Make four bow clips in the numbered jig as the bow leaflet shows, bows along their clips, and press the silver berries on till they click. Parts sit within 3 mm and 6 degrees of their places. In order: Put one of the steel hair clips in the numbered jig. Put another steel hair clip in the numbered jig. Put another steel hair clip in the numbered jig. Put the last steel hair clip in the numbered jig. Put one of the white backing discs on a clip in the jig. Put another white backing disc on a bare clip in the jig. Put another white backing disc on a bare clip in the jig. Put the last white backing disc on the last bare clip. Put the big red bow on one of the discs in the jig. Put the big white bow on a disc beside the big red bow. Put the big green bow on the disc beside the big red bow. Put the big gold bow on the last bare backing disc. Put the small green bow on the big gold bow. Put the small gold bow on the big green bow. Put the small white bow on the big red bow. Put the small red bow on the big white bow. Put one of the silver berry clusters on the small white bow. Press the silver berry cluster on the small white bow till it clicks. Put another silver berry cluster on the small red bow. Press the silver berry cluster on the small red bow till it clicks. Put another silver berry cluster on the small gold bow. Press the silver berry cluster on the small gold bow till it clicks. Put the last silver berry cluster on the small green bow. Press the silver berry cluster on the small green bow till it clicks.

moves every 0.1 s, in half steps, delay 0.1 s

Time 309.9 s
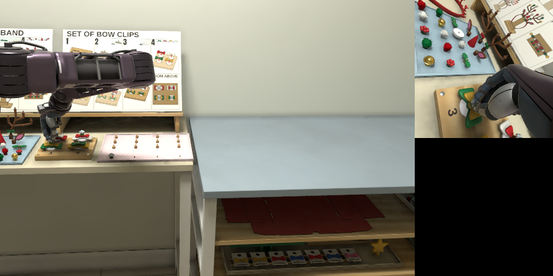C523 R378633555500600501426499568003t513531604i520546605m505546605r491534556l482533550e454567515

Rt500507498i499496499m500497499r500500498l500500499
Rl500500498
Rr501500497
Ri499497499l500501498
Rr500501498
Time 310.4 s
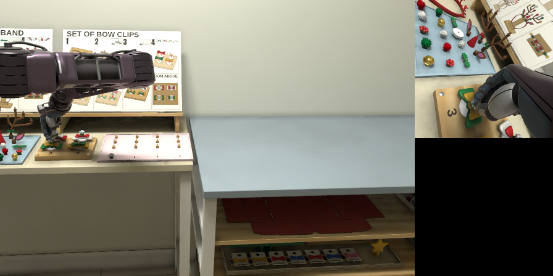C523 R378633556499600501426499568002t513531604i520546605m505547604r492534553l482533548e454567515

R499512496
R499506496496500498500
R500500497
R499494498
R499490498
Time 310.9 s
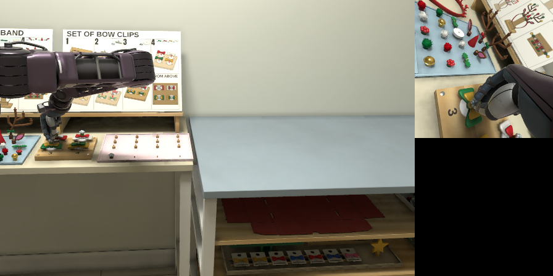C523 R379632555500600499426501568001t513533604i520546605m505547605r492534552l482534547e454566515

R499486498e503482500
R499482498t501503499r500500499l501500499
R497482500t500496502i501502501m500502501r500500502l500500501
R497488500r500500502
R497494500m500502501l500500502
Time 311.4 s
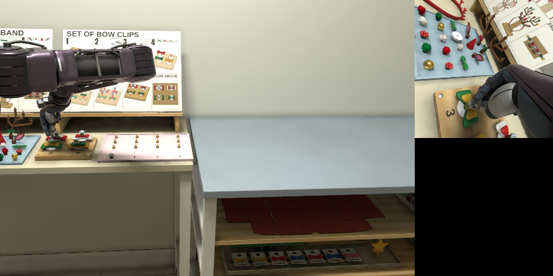C523 R379628555500600499426501568000t513533604i520546605m505546605r492534553l482534548e454563515

Ri500501500r500500502
Rl500500501
hold
R510502497t500489500i500512500m500512500
R533504493500498500500t500488500
R561506489500494500500
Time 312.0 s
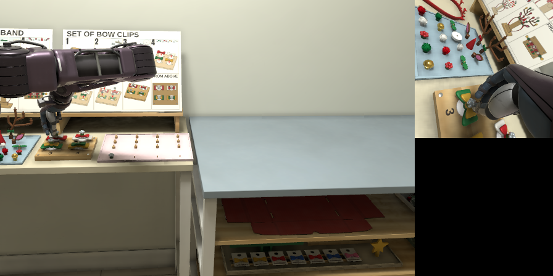C523 R381629555500600499426501567018t513524605i520555605m505555605r492534555l482534549e456562513

R584508485500488500500
R598510484502484499500
R604510482502484499500
R604510482500484500500e538492427
R604510482500482500500
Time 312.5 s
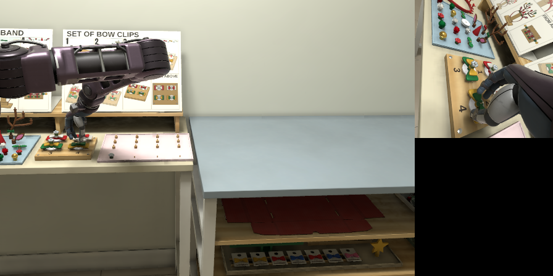C523 R405631551500600500419500558026t513520605i520558605m505558605r492534555l482534549e466557497

R601510481500482500500
R591510482500486500500
R569514487500490500500
R545522492
R523522497
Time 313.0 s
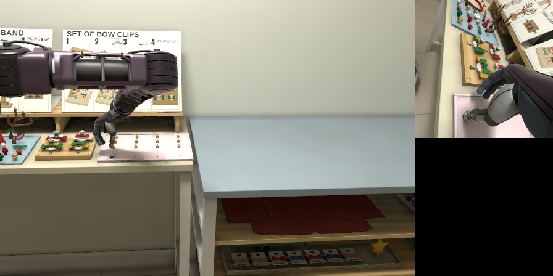C523 R426634548500600500413499550026t513520605i520558605m505558605r492534555l482534549e471562484

R509514498
R500502500502498499500
hold
hold
R497512500499500498500
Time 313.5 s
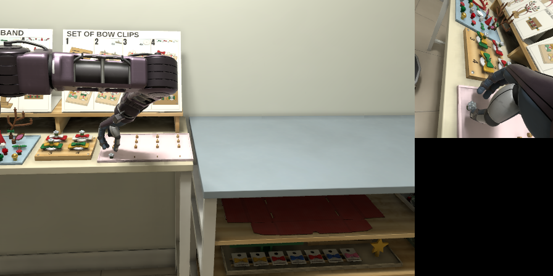C523 R427636547500600501413500549026t513520605i520558605m505558605r492534555l482534549e471563484

R498524501
R498526501
R500520500
R499514498
R499512498
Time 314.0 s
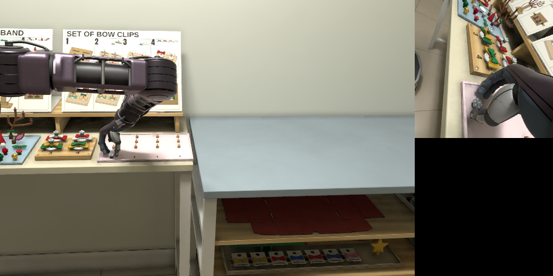C523 R427641548500600500413500549026t513520605i520558605m505558605r492534555l482534549e470565485

R497506500
hold
hold
Rt500507500i500495500m500495500l501499501
hold
Rt500507500i500494500m500495500
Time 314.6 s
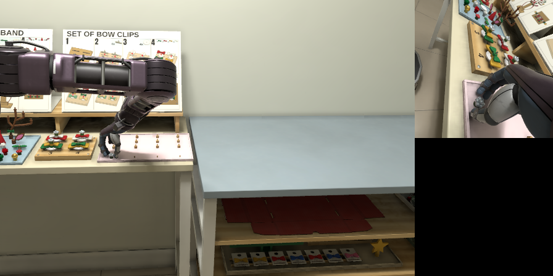C523 R427642548501600500413500549018t513524605i520555606m505555605r492534555l482533550e470566486

Rt500506500i500494500m500495500
Rt500503500i500494500m500495500
Rt500502499i500498499m500499499
Rt500506498m500499499r500500499l500500499
Rt501507498i499499499r500500498l500500498
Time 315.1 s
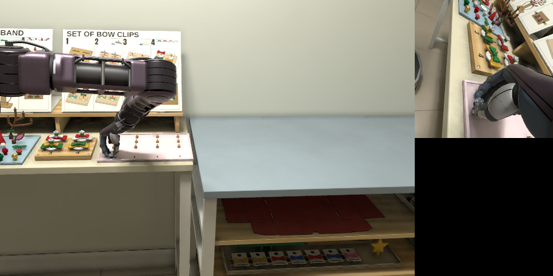C523 R427642548501600500413500549013t512526605i521551605m505552605r492534555l482533550e470566486

R497498500m500498499
R497488500i499497500m500497499r500500498l500501498
R497476500
R499470498e503482495
R499470498
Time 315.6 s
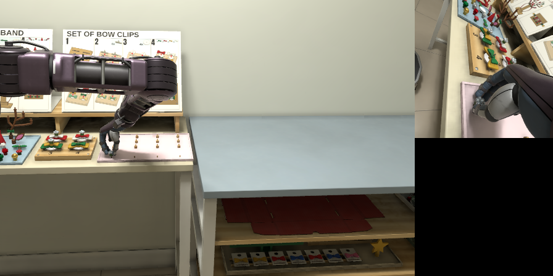C523 R427639548501600500413500549012t513527605i520551606m505552605r492534552l482534547e470564485

R499480498
hold
hold
hold
R476492509495492497500
R453486518489482496500
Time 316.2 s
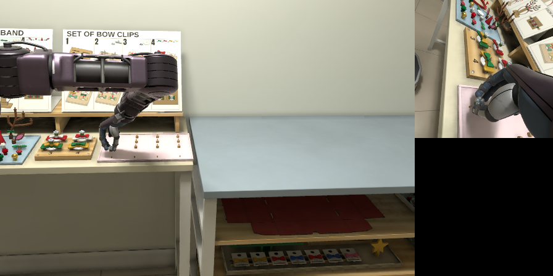C523 R427636547501600500413501549012t513527605i520551606m505552605r492534552l482534547e470562486

R437480524485474494500
R434480523482468491500
R434480523482466491500e457484590
R434480523481466492500e450484590
R431480523481468492500
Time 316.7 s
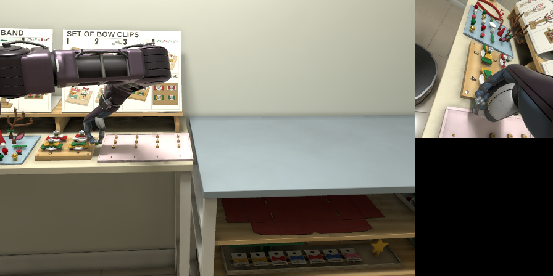C523 R412632553508599487404511525012t513527605i520551606m505552605r492534552l482534547e461559506

R433480522482470491500
R443486519488476495500
R459494513492484496500
R477500506
hold
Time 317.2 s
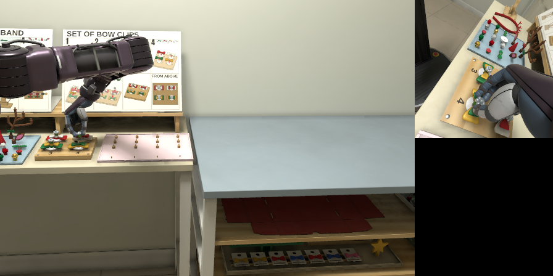C523 R399629557517596478402518503012t513527605i520551606m505552605r492534552l482534547e451559519

hold
hold
hold
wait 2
R499498498505512503500
R500498497511526507500
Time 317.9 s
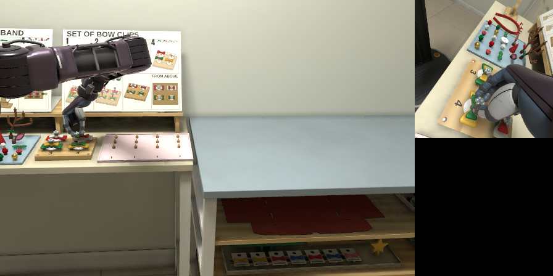C523 R399629557516597479402517506012t513527605i520551606m505552605r492534552l482534547e451559519

R502498496513534510500e533494465
R502500496515534511500
R500500497515534511500
R502502499516536510500
R502500499515536509500
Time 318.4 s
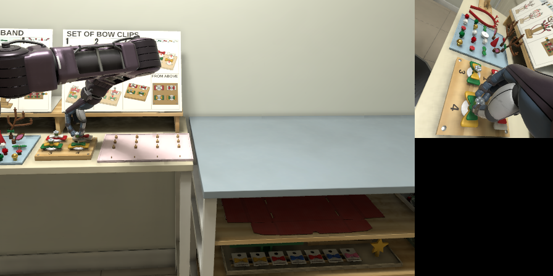C523 R399629557502599488407506536012t513527605i520551606m505552605r492534552l482534547e459558510

R500500497513532510500
R497498497508520506500
hold
Re500494500
R499500498500500500500
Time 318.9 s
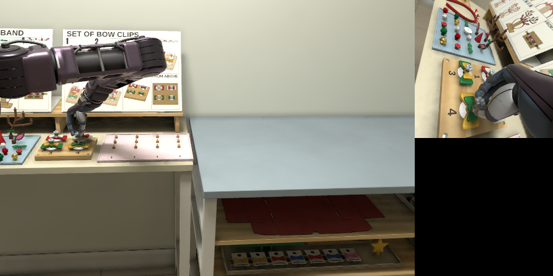C523 R399629557496600494413499550012t513527605i520551606m505552605r492534552l482534547e461557506

hold
R499500498
hold
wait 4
R502508499498502507500
R502518499497506513500
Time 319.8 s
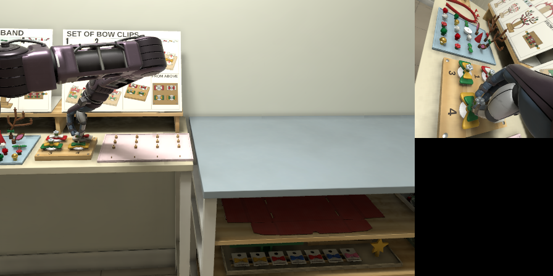C523 R399629557496600494413499550012t513527605i520551606m505552605r492534552l482534547e462557505

R502518499496506511500
R496512501
R495508504
R495506504
R498504501
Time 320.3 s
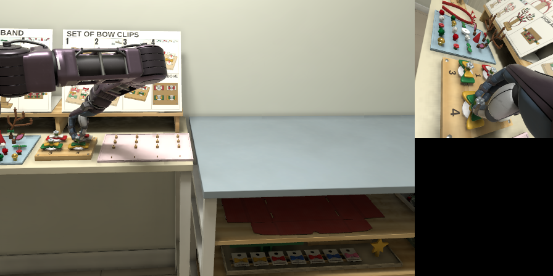C523 R399633557490599492415495552012t513527605i520551606m505552605r492534552l482534547e462562505

R499504498
hold
hold
hold
R497500500500498500500t500502500i500498500m500499500
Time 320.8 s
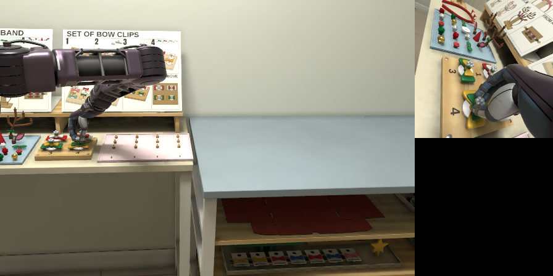C523 R399633557490599492415495552012t513527605i520551606m505552605r492534552l482534547e462562505

R496502498t501500500i500499500m500499500
Rt500498500i500502500m500502500
R499500498t500496500i500505500m500504500
R499492498503500495500t500495499i500507499m500506499r500500501l500500501
R499484498507502489500t500497500i500505500m500503500r500500502
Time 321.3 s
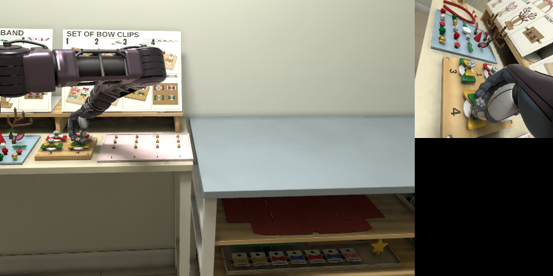C523 R399633557490599493414496552020t513523605i520556606m505556605r492534552l482534547e462562505

R496480498511502485500i500502500l500500501
R496482498513500484500i500499500m500499500r500500502l500500501
R496488498510500490500l500500501
hold
R497498500
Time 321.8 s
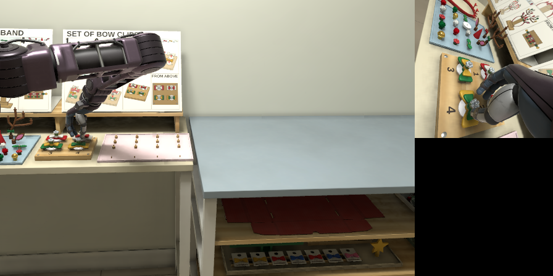C523 R399630557499600501415499552022t513522605i520557606m505557605r492534555l482534549e461554506

hold
hold
Rt500507499i500493499m500496500l501499501
hold
Ri500494500m500495501
Rt500504500i500496500m500495500
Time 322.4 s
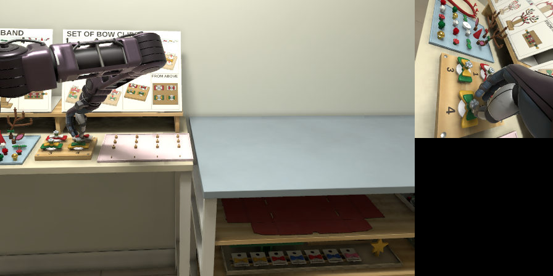C523 R399630557499600501415499552011t513528604i520550605m505553605r492534555l482533550e461554506

Rt500503500i500496500m500495500
Rt500503500m500496499
Rt501507498i499496499m500496498
Rt500502500i499500500m500499500
R497502500499500498500t501507498i499497499m500497499r500500499l500500499
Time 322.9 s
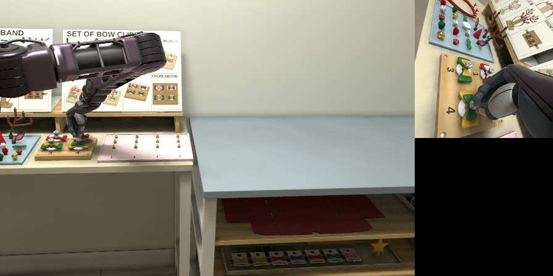C523 R399630557499600501415499552000t513534603i520545605m505546604r492534555l482533550e461554506

R497508500t501513494i498493497m499493497r500500497l500500498
R497510500500500497500t500501500i500499500m500499500r500499500l500500501
R499512498t499495502i501502501m500502502r500500501l500500501
R499512498i501502501
R499518498t500494502m500502501r500500501
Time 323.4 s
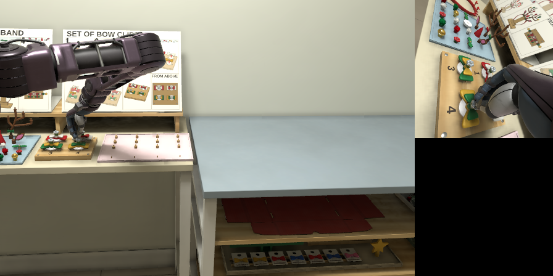C523 R399631557501600501415500552000t513536603i520546605m505545605r492534555l482533550e461555507

R499522498497500500500
R500526497t500493502
R500528497m501502501
Rt500492503
Rt500492503
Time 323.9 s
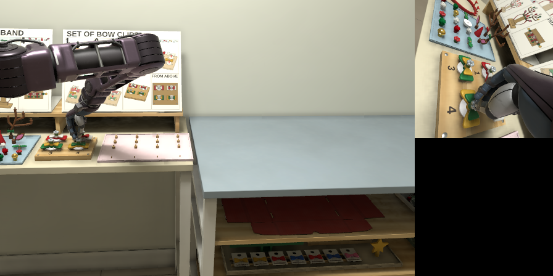C523 R399632557501600501415500552000t513534603i520546605m505545604r492533555l482533550e460555507

hold
Rt499493502m500503502
Rm500504502
hold
Rm500505503
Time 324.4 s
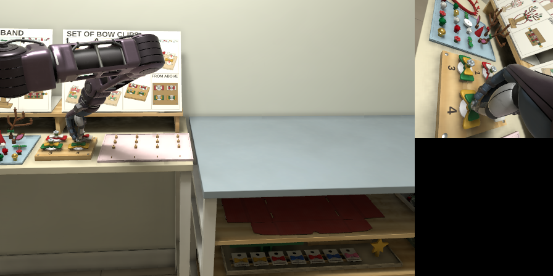C523 R399632558501600501415500552003t513531605i520546605m505545604r492533555l482533550e460556507

Rt499496501
R503518497m501505504
R503512497496500501500t499496501
R502506499t499496501m501505504
R500500497
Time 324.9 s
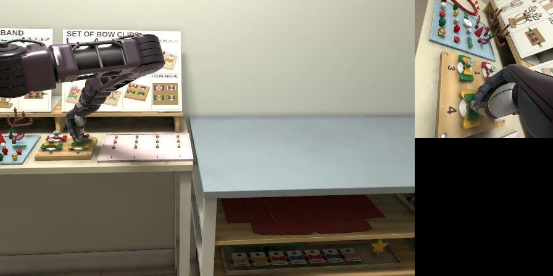C523 R399632557500600499415500552006t513529605i520546605m506548606r492533555l482533550e461556507

R499494498t499499500
R499488498t499500500m499497498
R499484498t500503500
R499480498t501504499
R497484500
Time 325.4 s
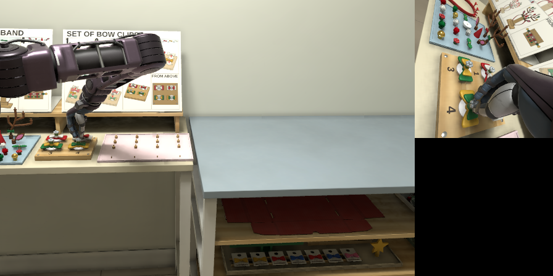C523 R399629557500600499415501552004t512530605i520547606m505548606r492533555l482533550e461554506

R497492500m500499499
hold
hold
R494504499500516500500t500493500i500507500m500507500e498502501
R492508499499532498500t500486500i500514500m500514500e502508499
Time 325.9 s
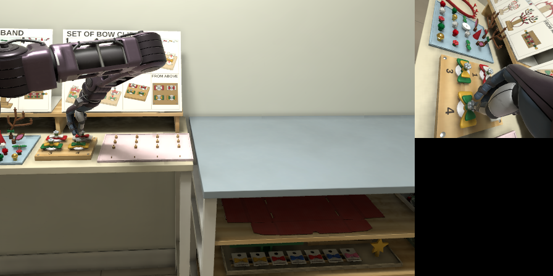C523 R399629557500600499416501555004t513531605i520548605m505548605r492533555l482533550e461554506

R489510499502540499500e506522492
R492508499502542499500
R492510499502544499500
R493506501500544500500
R492508499501544502500
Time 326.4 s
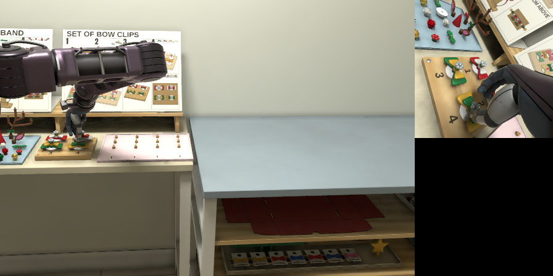C523 R397631557500600499441501580029t513518605i520560606m505560605r492533555l482533550e462562504

R492506499503544500500
R493506501502542499500
R491508502502542499500
R490510500500542500500
R492512499500540500500e483528517
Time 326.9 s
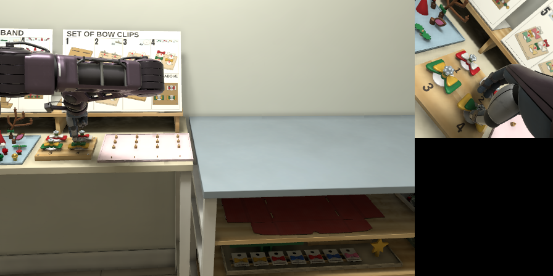C523 R396633557500600500474500596030t513518605i520561606m505561605r492533555l482533550e460571505

R493518498500532500500e484518518
R496522498502520499500e486514514
R496518498502510499500e492508509
Re497504503
hold
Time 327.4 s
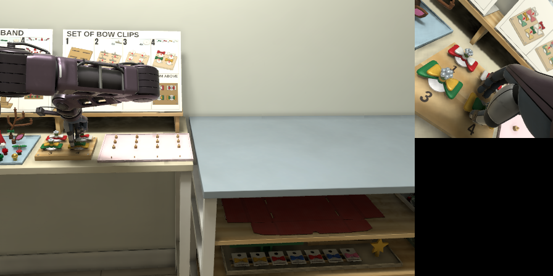C523 R395637557500600500490500600030t513518605i520561606m505561605r492533555l482533550e458574508

hold
hold
R495500504
R495500507
hold
hold
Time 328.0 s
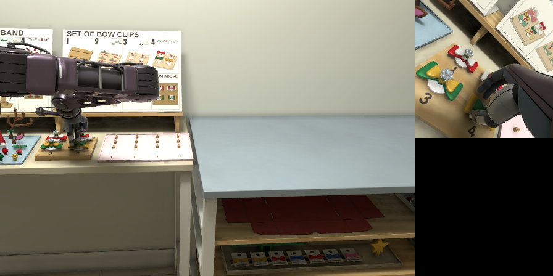C523 R395637558500600500490500599030t513518605i520561606m505561605r492533555l482533550e457575509

hold
R499486498
R499474496
R497476497
R497490497
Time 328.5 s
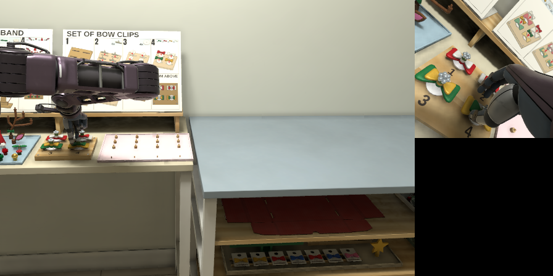C523 R395633558500600500490500599030t513518605i520561606m505561605r492533555l482533550e458573508

hold
hold
R510482490t500490500i500510500m500510500
R520460481499498498500
R534436469500496500500
R542426463500494500500
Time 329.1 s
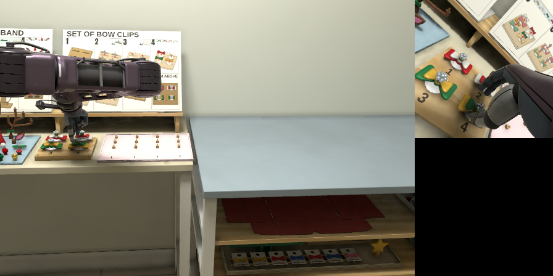C523 R398628555501600500489500599046t513510605i520569606m505569605r492533555l482533550e462568504

R545424460e542438432
R539428463497496500500e533442436
R530440470497496500500
R523454478
R514476489
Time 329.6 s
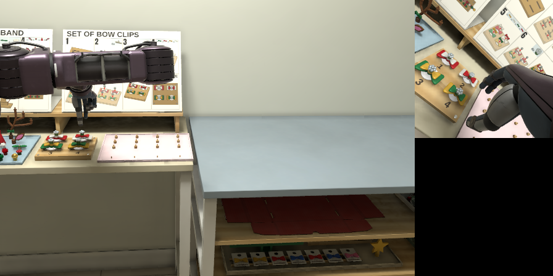C523 R407611547500600500485500599049t513508605i520570606m505570605r492533555l482533550e469557489

hold
hold
hold
hold
hold
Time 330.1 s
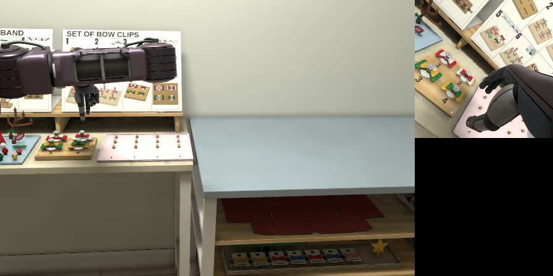C523 R409609546500600499485501599049t513508605i520570606m505570605r492533555l482533550e470556488

hold
hold
hold
hold
hold
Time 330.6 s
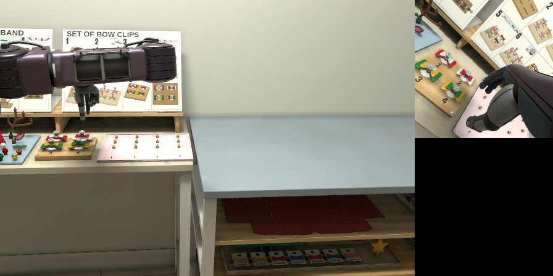C523 R409609546500600499485501599049t513508605i520570606m505570605r492533555l482533550e470556488

hold
hold
hold
hold
hold
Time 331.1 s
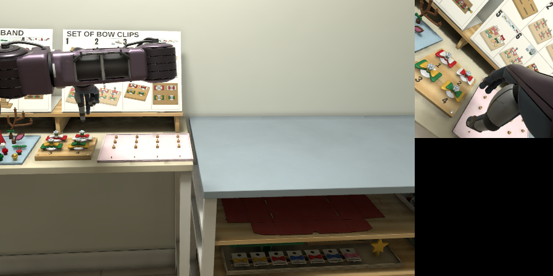C523 R409609546500600499485501599049t513508605i520570606m505570605r492533555l482533550e470556488

done
